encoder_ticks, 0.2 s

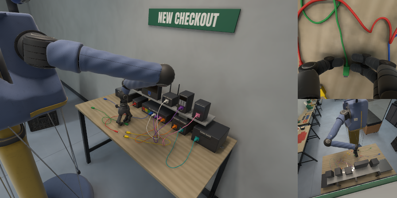R joints 79 42 -115 118 -64 -22 155, 556 -201 1, 1 0 -100, 99 14 1, 17, tips 0 -21 158, 15 19 159, -15 19 159. Torso joints 834. Base. Camera -145 -1050 787, 68 58 -45, 67 -74 6
2948,2524,741,3387,1316,1793,3808,17,0,-21,158,15,19,159,-15,19,159,834,0,0,2048

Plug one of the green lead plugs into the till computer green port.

2948,2526,741,3386,1316,1793,3804,10,0,-17,159,15,15,160,-15,15,160,834,0,0,2048
